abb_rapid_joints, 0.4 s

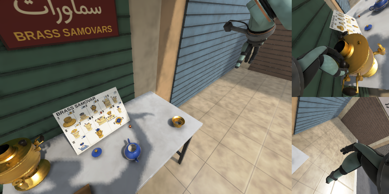R joints 125 80 -105 82 -136 114 -138, 519 -438 577, 0 0 -100, 50 -87 1, 81, tips 13 -10 103, 18 89 104, 3 90 105. L joints 4 76 3 63 128 -76 -37, 395 630 244, 0 0 -100, -91 41 0, 27, tips 13 -19 105, 20 -59 105, 5 -59 105. Torso joints 318. Base. Camera 110 -8 743, 80 -9 -60, -10 -99 1
T_ROB_R: MoveAbsJ [124.9,80.1,-105.0,82.3,-136.0,114.0,-138.1], vmax, fine, tool0;
T_ROB_R: g_MoveTo 80.6;
T_ROB_R: Set_thumb [12.6,-10.4,103.3];
T_ROB_R: Set_index [17.8,89.0,104.3];
T_ROB_R: Set_middle [3.4,89.6,105.3];
T_ROB_L: MoveAbsJ [4.4,75.9,2.7,62.8,127.9,-75.9,-36.8], vmax, fine, tool0;
T_ROB_L: g_MoveTo 27.2;
T_ROB_L: Set_thumb [12.6,-19.2,104.5];
T_ROB_L: Set_index [19.9,-58.7,105.4];
T_ROB_L: Set_middle [4.7,-59.4,105.4];
Set_torso [317.9];
Set_base [0.0,0.0,0.0];

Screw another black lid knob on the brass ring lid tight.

T_ROB_R: Set_thumb [12.6,-10.3,103.3];
T_ROB_L: MoveAbsJ [-9.4,85.9,-1.0,80.3,106.0,-46.5,3.2], vmax, fine, tool0;
T_ROB_L: g_MoveTo 28.6;
T_ROB_L: Set_thumb [12.7,-19.4,104.5];
T_ROB_L: Set_index [19.9,-60.3,105.4];
T_ROB_L: Set_middle [4.7,-59.5,105.4];
